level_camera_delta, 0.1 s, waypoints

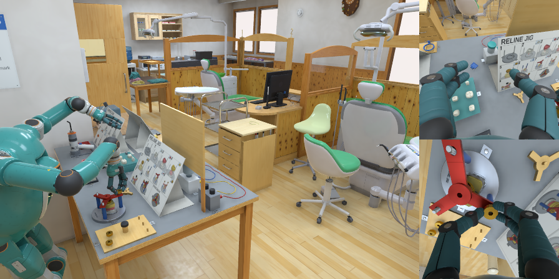R -440 699 1198, 2 100 0, 40 -1 92, 16, tips 0 -17 145, 12 14 146, -12 18 147. L -520 487 1554, 80 57 18, 25 -5 -97, 73, tips 0 46 145, 12 -45 147, -12 -44 147. Base. Camera 801, 0 35 94, 100 1 0

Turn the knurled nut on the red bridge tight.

R499500501501556500486t500511496i500491497m500489497 L500501500500500500501t500501500i500499500m500500500 B500500500
